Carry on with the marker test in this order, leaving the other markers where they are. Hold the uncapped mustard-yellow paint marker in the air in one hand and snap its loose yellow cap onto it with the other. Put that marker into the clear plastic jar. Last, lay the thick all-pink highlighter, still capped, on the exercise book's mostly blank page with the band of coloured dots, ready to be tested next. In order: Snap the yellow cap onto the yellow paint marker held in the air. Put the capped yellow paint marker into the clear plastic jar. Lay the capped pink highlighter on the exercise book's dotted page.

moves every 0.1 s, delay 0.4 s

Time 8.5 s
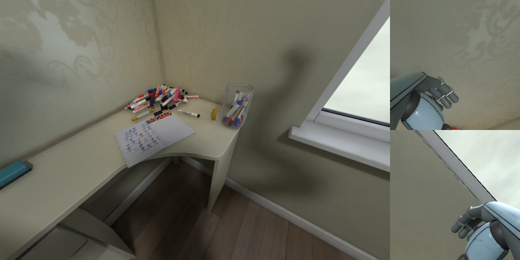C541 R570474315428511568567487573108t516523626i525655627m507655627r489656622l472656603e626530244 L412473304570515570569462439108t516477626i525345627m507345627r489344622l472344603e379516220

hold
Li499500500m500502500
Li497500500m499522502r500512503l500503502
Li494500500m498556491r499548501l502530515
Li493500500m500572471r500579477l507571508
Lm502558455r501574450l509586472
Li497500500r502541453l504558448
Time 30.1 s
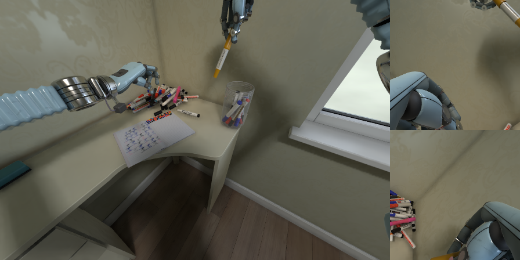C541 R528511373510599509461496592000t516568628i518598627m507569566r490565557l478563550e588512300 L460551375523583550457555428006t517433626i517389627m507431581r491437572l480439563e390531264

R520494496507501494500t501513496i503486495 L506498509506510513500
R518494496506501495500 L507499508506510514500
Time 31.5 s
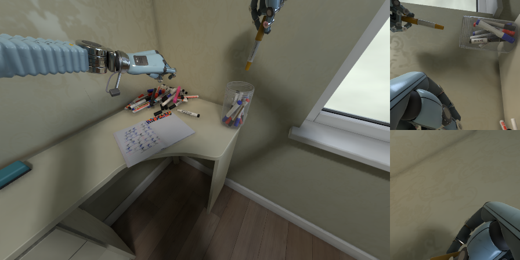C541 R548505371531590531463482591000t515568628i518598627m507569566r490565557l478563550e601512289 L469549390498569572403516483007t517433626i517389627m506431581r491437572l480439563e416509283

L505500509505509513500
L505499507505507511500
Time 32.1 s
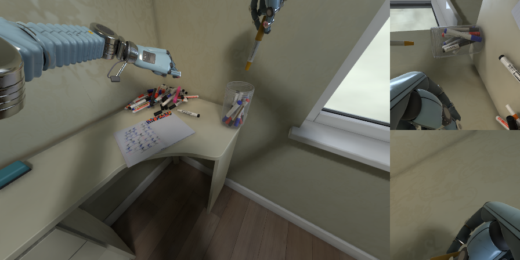C541 R548505371531590531463482591000t515568628i518598627m507569566r490565557l478563550e601512289 L472549397497558582401486506006t517433626i517389627m507431581r491437572l480439563e432513291

hold
hold
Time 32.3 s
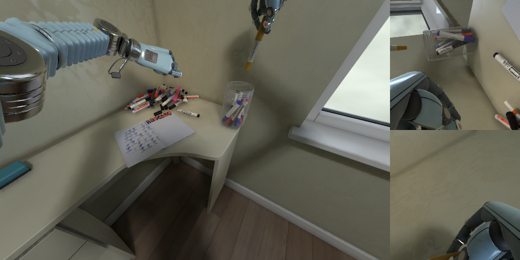C541 R548505371531590531463482591000t515568628i518598627m507569566r490565557l478563550e601512289 L473548398497555584402480509006t517433626i517389627m507431581r491437572l480439563e436515293

R500500499
R500505500e500507503 L500505500e496505501
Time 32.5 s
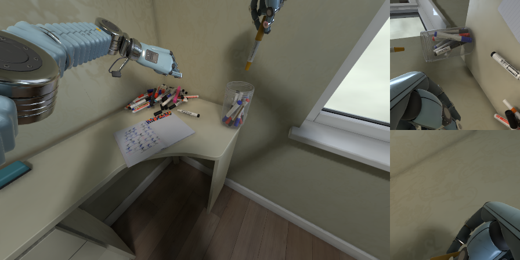C541 R548505371531590531463482591000t515568628i518598627m507569566r490565557l478563550e601512289 L473549398497554584403479510006t517433626i517389627m507431581r491437572l480439563e438515294

R500513501e500516506 L499514501e489512502
R499522503e500522507 L499524502e483517503
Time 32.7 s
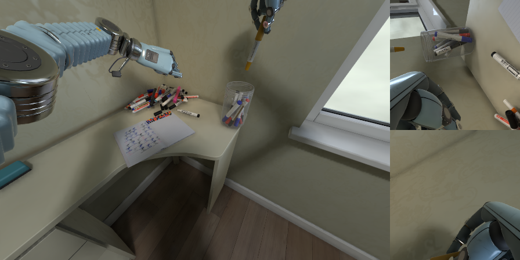C541 R548505371531590531463482591000t515568628i518598627m507569566r490565557l478563550e601512289 L473548398497554584403479510007t517433626i517389627m506430581r491437572l480439563e438515294

R499525503e502523505 L499526501499500500500e481520503
R500521500500500500500e501521505 L500521500e482518503
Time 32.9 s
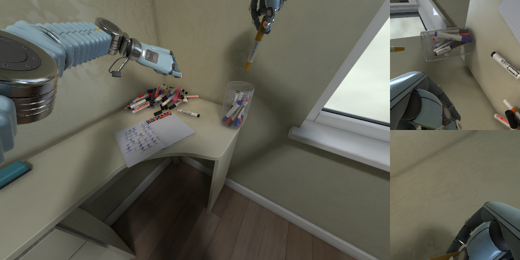C541 R548505371531590531463482591000t515568628i518598627m507569566r490565557l478563550e601512289 L474549398497554584403479510007t517433626i517389627m506430581r491437572l480439563e438515294

R500521499e501523506 L500521499e482519503
R500517500e500521507 L500517499e485516502
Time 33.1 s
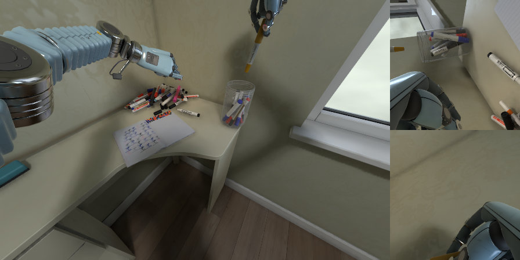C541 R548507371531590531463482591000t515568628i518598627m507569566r490565557l478563550e601512289 L474551398497554584403479510007t517433626i517389627m506430581r491437572l480439563e436515293

R500513500e500517505 L500513499e488514502
R500512498e500514505 L500510499e489512502
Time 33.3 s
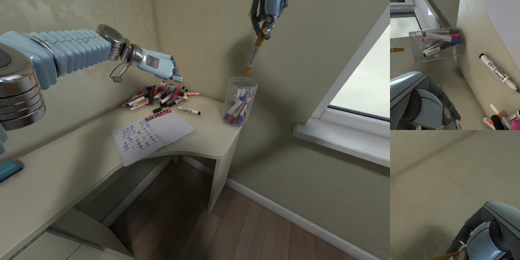C541 R549508369531590531463482591000t515568628i518598627m507569566r490565557l478563550e602513288 L474552395497555583403479510007t517433626i517389627m506430581r491437572l480439563e432515291

R500515499e500518505 L500515499e488516503
R500516499e500519505 L500516499t500500499e487518503
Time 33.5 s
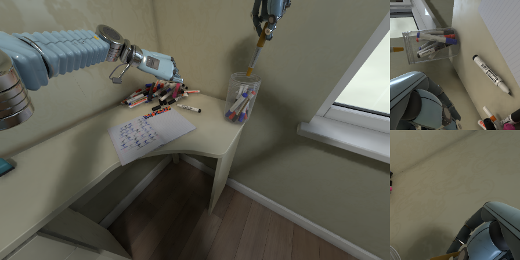C541 R549508367531590531463482591000t515568628i518598627m507569566r490565557l478563550e603514286 L474553393497555583403479510007t517433626i517389627m506430581r491437572l480439563e429515289

R500515498e500519505 L500514499t501500500e486518502
R500511496e499521508 L500510498501501500500t500501500e486518502
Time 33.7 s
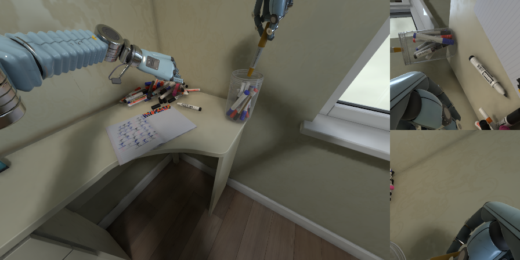C541 R550508365531590531463482591000t515568628i518598627m507569566r490565557l478563550e603515286 L475552392497555584403479510007t517433626i517389627m506430581r491437572l480439563e426515288

R501505496e498516508 L500504498t500501500e489514501
R501498497501500500500 L500498498501500500500t499501500e494506500
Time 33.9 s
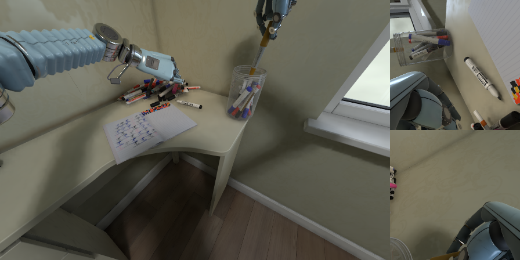C541 R550507363531590531463482591000t515568628i518598627m507569566r490565557l478563550e604514285 L475552389497555583403479510007t517433626i517389627m506430581r491437572l480439563e424514286

R500496497501500500500t502513496 L500495498
hold
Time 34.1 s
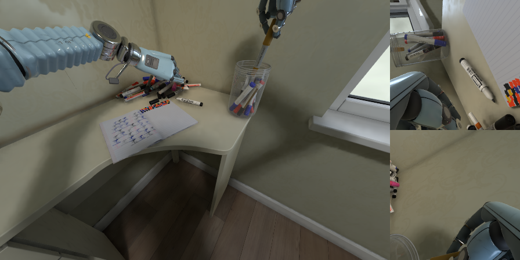C541 R551506360531590531463482591000t515568628i518598627m507569566r490565557l478563550e605513283 L476550386497555584403479510006t518432626i517389627m506430581r491437572l480439563e422513284

Lt499500500
hold
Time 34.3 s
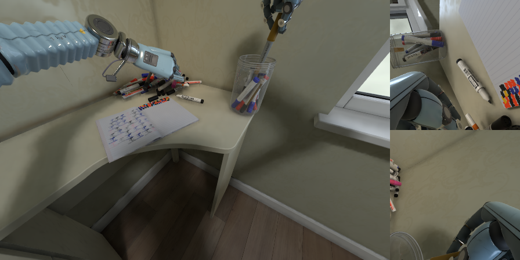C541 R551503357531590531463482591000t515568628i518598627m507569566r490565557l478563550e605514283 L476547384497554584403478511006t518433626i517389627m506430581r491437572l480439563e420513282

hold
hold
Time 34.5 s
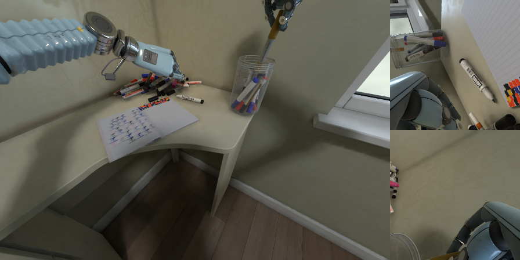C541 R551502357531590532463481591000t516568628i518598627m507569566r490565557l478563550e605514283 L476546384497554584403478510007t518433626i517389627m506430581r491437572l480439563e419513283

R498507501500502501500 L500504505
R496514502499505501500 L499508511501501500500
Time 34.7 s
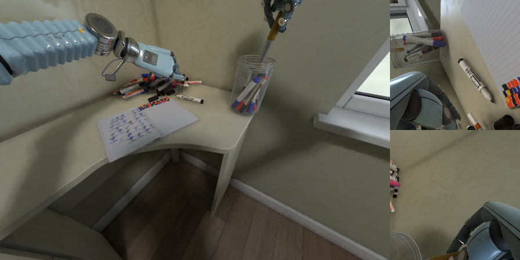C541 R551503357531590531463481591000t516568628i518598627m507569566r490565557l478563550e605514283 L476546384497554584403478510007t517433626i517389627m506430581r491437572l480439563e419513282

R495519503499506501500 L499513517
R493521502499505502500 L499516520502502500500
R494520502499504502500t502514496i502485495 L499516517
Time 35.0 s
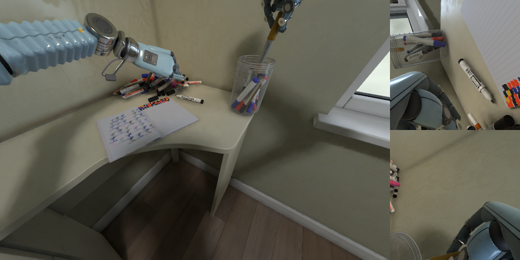C541 R551503357531590531463481591000t516568628i518598627m507569566r490565557l478563550e605514283 L476546384497554584403478510006t517433626i517389627m506430581r491437572l480439563e419513283

R496519502499503501500t502516496i502483494 L499515513
R496517501499502500500t502515496 L499511508
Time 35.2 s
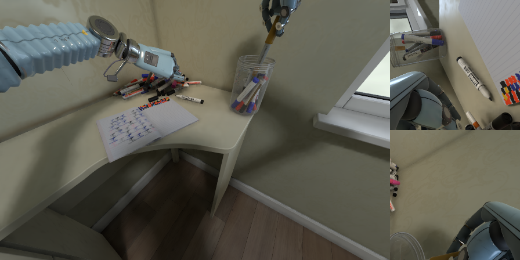C541 R550506358532590530466481592000t516568628i518598627m507569566r490565557l478563550e604515284 L476548387497553584403478511006t517433626i517389627m506430581r491437572l480439563e421515284

R497516500t502514496i502485495 L500507504
R497516500t502513496i503486495 L500506503
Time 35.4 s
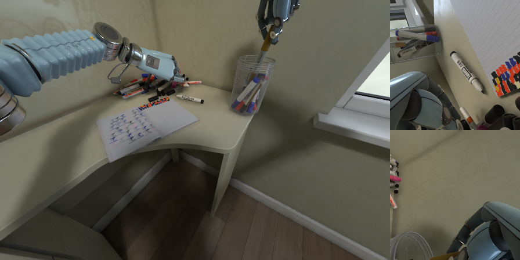C541 R549510358531591528470482594000t516568628i518598627m507569566r490565557l478563550e604516285 L476551391499553585403478512006t517433626i517389627m506430581r491437572l480439563e427519288

R498515501 L500507503
R498514501t501513496 L500506503
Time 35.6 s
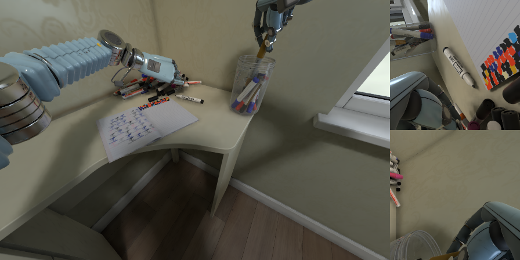C541 R548515359531591526473482595000t516568628i518598627m507569566r490565557l478563550e604517285 L476555394499552585403478513006t517433626i517389627m506430581r491437572l480439563e431523290

R497511500 L500505502
R498506500
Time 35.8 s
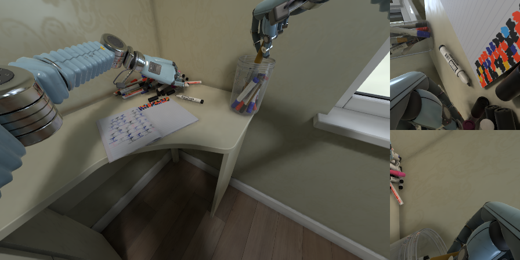C541 R547518359532591526473483595000t516568628i517598627m507569566r490565557l478563550e604518285 L476557395499552585403478512006t517433626i517389627m506430581r491437572l480439563e433524291

L499503501
R500500500
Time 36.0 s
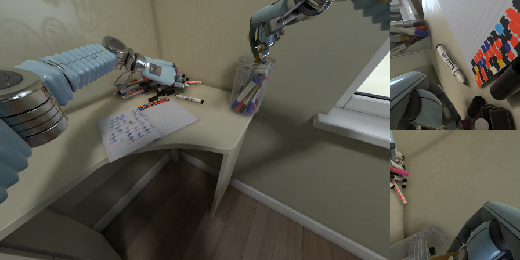C541 R547522359532591525473483595000t516568628i518598627m507569566r490565557l478563550e605519284 L476558396499552585403478512006t517433626i517389627m506430581r491437572l480439563e435525291

L499502500500500499500m499500500
hold
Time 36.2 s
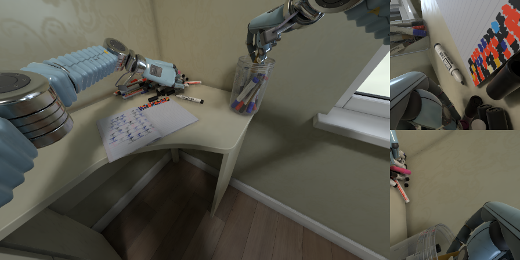C541 R546525359532591525473483595000t516568628i518598627m507569566r490565557l478563550e605520284 L476559397499552586403478512006t517433626i517389627m506430581r491437572l480439563e436526292

hold
hold
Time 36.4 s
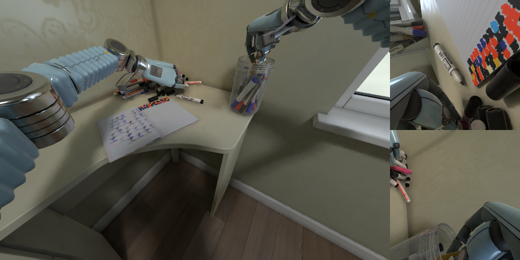C541 R546525359532591526473483595000t516568628i518598627m507569566r490565557l478563550e605520284 L476559397499552586403478512006t516433626i517389627m506430581r491437572l480439563e436526292

hold
Rt500502500i500492498 Lt501497502i500505500
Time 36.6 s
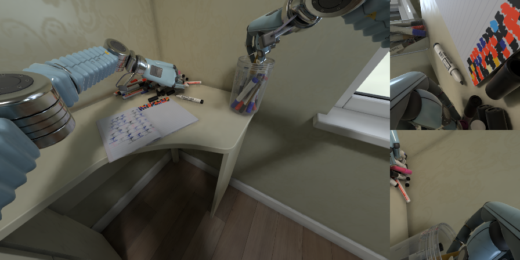C541 R546525359532591526473483595000t516568628i518598627m507569566r490565557l478563550e605520284 L476559397499552586403478512006t516433626i517389627m506430581r491437572l480439563e436527292

Rt500501500i500499500 Lt501496500
Rt500498500i500502500 Lt501495499
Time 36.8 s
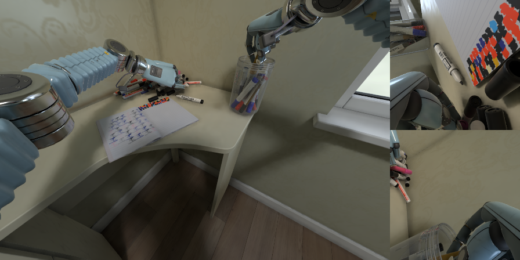C541 R546525359532591526473483595000t516568628i518598627m507569566r490565557l478563550e606520284 L476559397499552586403479512006t516433626i517389627m506430581r491437572l480439563e436527292

Rt500498500i500505500 Lt500497499i500505500
Rt500495499i499512499m500500503r500500502l500500502 Lm501500501
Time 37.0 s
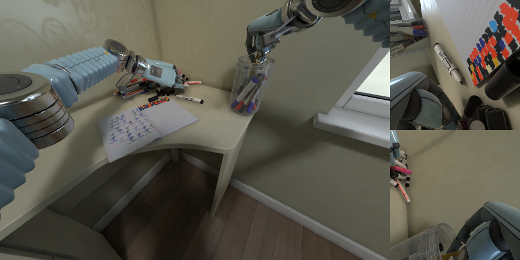C541 R546525359532591526473483595000t516568628i518598627m507569566r490565557l478563550e606520284 L476559397499552586403479512006t516433626i517389627m506430581r491437572l480439563e436527292

R500500500t501495497i499512499m500500509r500496506l501498507
Rt501502498i499507500m500499510r500499507l501499505 Lt499502501i500505500
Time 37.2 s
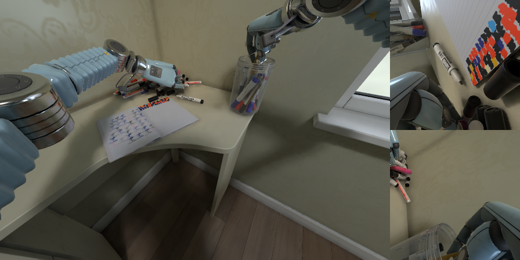C541 R546525359532591526473483595001t516566629i518598627m507569566r490565557l478563550e606520284 L476559397499552586403479512002t517430627i517391627m506431581r491437572l480439563e436527292

Rt500505499i499501500m500500510r500497506l501499507 Lt499503501i500505500
Rm500501506r500500507l501501504
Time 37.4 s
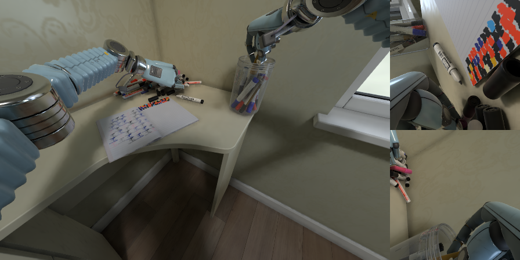C541 R546525359532591526473483595003t516565629i518601628m507569566r490565557l478563550e606520284 L476559397499552586403479512000t517428626i517392627m506431581r491437572l480439563e436527292

Rm500499505r500500506 Lt498499500i500503499m501499499
Rl501500502 Lt499491498i502511497m501500497r500500497l500500497
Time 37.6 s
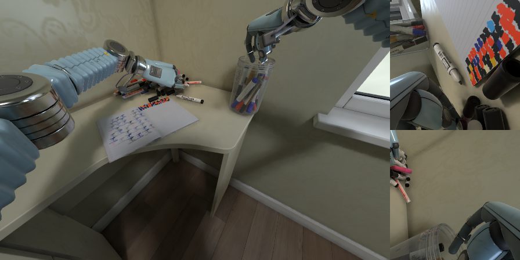C541 R546525359532591526473483595010t516562628i517610627m507568570r491564560l478562553e606520284 L476560397499552586403479512000t518428627i516393627m506431581r491437572l480439563e436527292

Rr500501503 Lt499484496i503519495m501501496r500501496
Rl501500502 Li503519495m500501496l501500496
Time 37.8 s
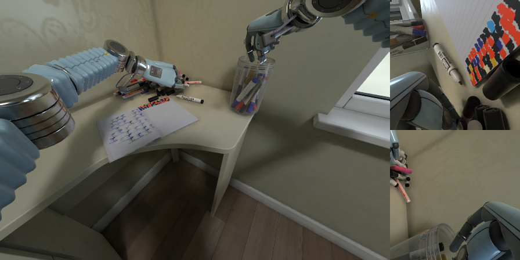C541 R546525359532591526473483595013t517561629i517611627m507570576r491563564l479561557e606520284 L476560397499552586403479512000t518428627i516395628m506432582r491437572l480439563e436527292

Rl501500502 Lt499489497i502513497m500501496r500500496l501500497
Lt499492495i501507499m500502495r500500496l501500497
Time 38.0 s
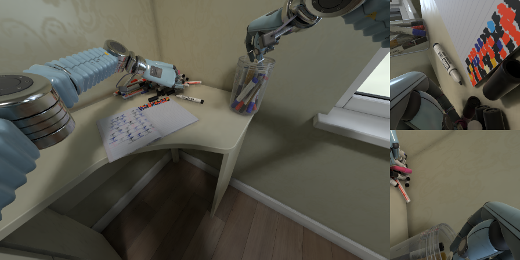C541 R546525359532591526473483595009t518565627i516611627m507570579r491562569l479562560e606520284 L476560397499552586403479512000t518429628i516395627m507432582r491437572l480439563e436527292

Lm501501496r499500496l501500497
Rm500499501 Lm501501496r499500496l500500497
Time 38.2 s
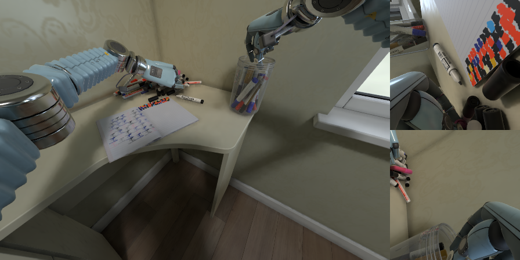C541 R546525359532591526473483595007t517566627i516611627m507570580r491563570l479561561e606520284 L476560397499552586403479512000t518428628i517397627m507431581r491438570l479439560e436527292

Lt500493496m500501496r499500496l500500497
Lm500501496r500500496l500500497
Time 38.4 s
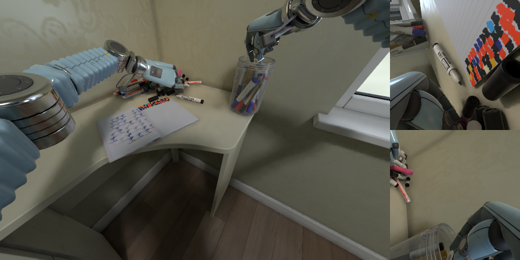C541 R546525359532591526473483595007t517566627i516611627m507570580r491563571l479561562e606520284 L476560397499552586403479512000t518428628i517398627m507431580r491438568l480439558e436527292

hold
Lm500500496r500499498l500499497
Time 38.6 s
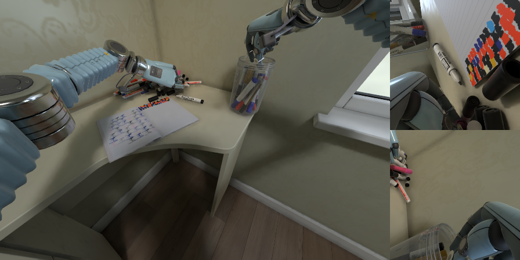C541 R546525359532591526473483595007t517566627i516611627m507570580r491563572l480561563e606520284 L476560397499552586403479512000t517427627i517397627m507432578r491438565l480439556e436527292

hold
R500495499t500501499m500500501r499500500 L500493499t501493498m500500496r499498499
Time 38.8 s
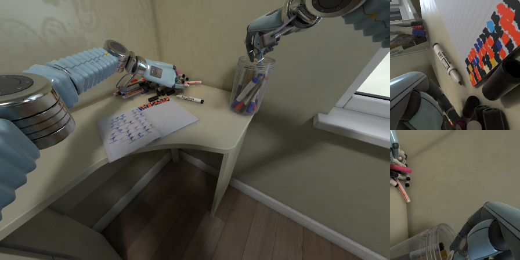C541 R546525359532591526473483595007t517566627i516611627m507569580r491563572l480561563e606520284 L476560397499552586403479512000t516428626i517397627m507432576r491439563l479438554e436527292

R501490499 L500483499
R503483497 L500475495m500500496r499498499
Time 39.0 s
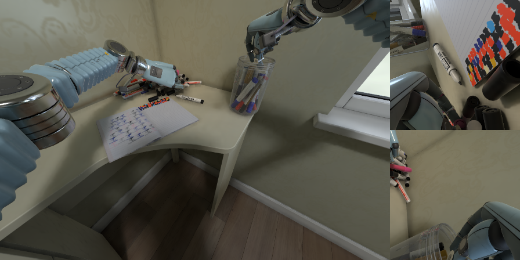C541 R546525359532591526473483595007t517566627i516611627m507569580r491563572l480561563e606520284 L476560397499552586403479512000t516428626i517397627m507432573r491439561l479438553e436527292

R504479496 L501472491500499500500
R503479494 L500476484499497499500
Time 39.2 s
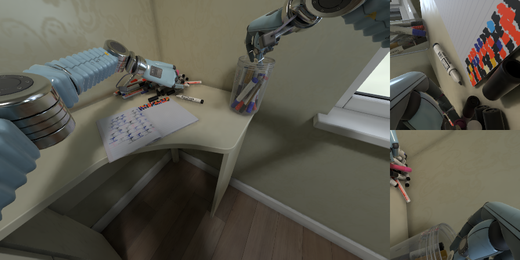C541 R546525359532591526473483595007t517566627i516611627m507569580r491563572l480561563e606520284 L476560397499552586403479512000t516428626i517397627m507432571r491438560l478438551e436527292

R502481491 L501484475499496498500m500500499r500498499
R502483488 L501489469499496498500t501492497i502510498
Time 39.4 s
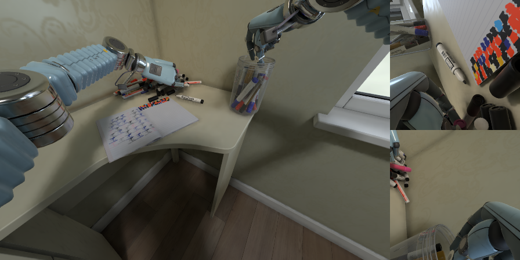C541 R546523359532591526473483595007t517567626i516611627m507570581r490563572l479561563e605519284 L476556396499552586403479512000t517428626i517397627m507432569r490438559l478437551e436525292

R502483482 L501492461498494498500t501490496i502512497
R502484474 L503495452497493497500t502488495i503515496
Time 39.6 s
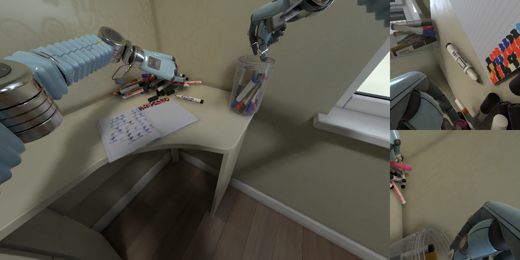C541 R547519359532591526473483595006t517568626i516611627m507570581r490563572l479561563e605518285 L476551395499552586403479511000t517428626i517397627m507432567r490437559l478437551e433521290

R501485472 L504499445497492496500t502487495i503517495m500500499
R500488475 L504502444497492496500t502485494i503519494
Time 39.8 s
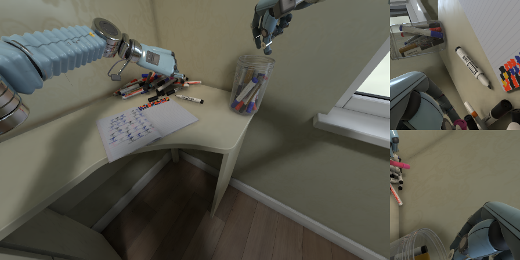C541 R548515357532591526473483595006t517568626i516611627m507570581r490563572l479561563e604517285 L476547390496553585402480508000t517428626i517397627m507432567r490436558l478437551e424516286

R501492481 L504506445496492496500t501484493i503520493
R501495486 L505510446496492496500
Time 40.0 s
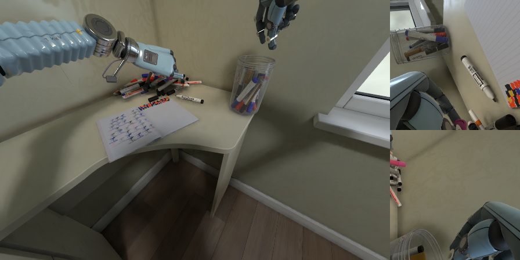C541 R548511353532591526473483595006t517568626i516611627m507570581r490563572l479561563e604515284 L476545382493554584402481504000t517428626i517397627m507432567r490435558l478437551e415511279

R500497492 L505512448497493496500t502482493i504522493
L504513451497493497500
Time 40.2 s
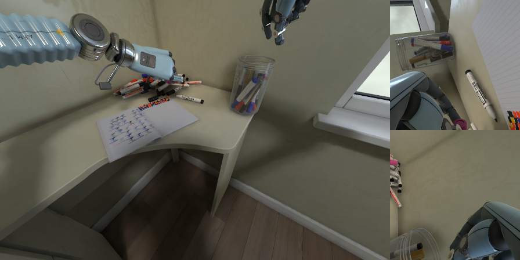C541 R549508347532591526473482595006t517568626i516611627m507570581r490563572l479561563e605514283 L476545370489555583401484497000t517427626i517397627m507432567r490435558l478437551e407505271

L502511461497494498500e515468479
R501500500 L500507473497495499500e500491487
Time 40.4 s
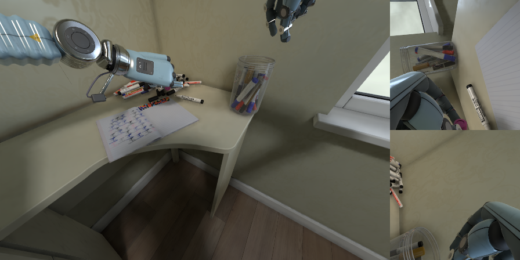C541 R549506343532591526473482595006t517568626i516611627m507570581r490563572l479561563e606513281 L477546359485557581401487491000t517427626i517398627m507431566r490435558l478437551e404497262

L499506485e494501494
hold
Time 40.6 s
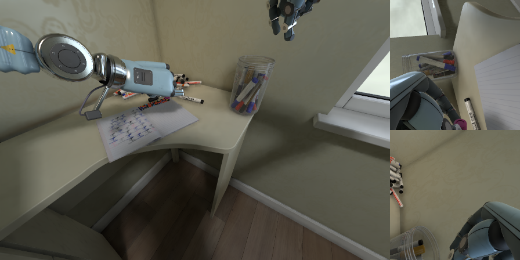C541 R549505341532591526473482595006t517568626i516611627m507570581r490563572l479561563e606512281 L478548347483559579402490485000t517427625i517398627m507431566r490435558l478437551e405487255

Li504521494
L500500500t502486495i503516496m500500499r499500499
